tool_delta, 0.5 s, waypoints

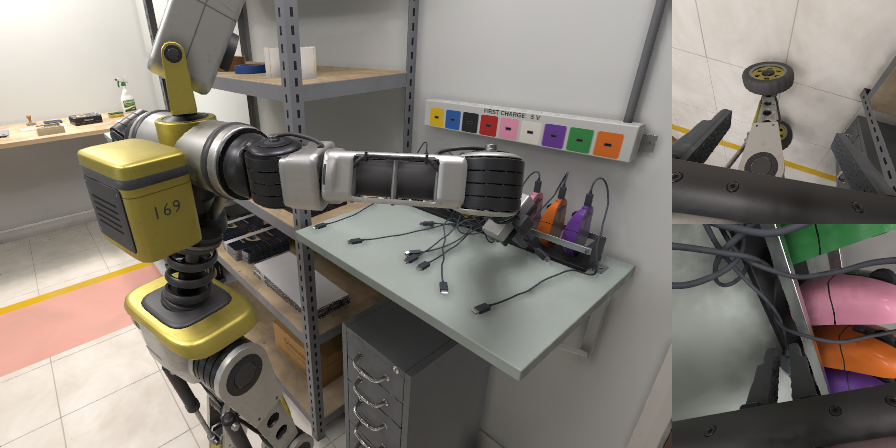R 423 445 819, 60 73 32, 65 -68 35, 13. L -459 885 1010, 9 92 -38, 80 16 58, 110. Base. Camera 1408, -1 43 90, 100 3 0

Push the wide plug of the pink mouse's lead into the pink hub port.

R500501528500500500500 L500500500 B500500500
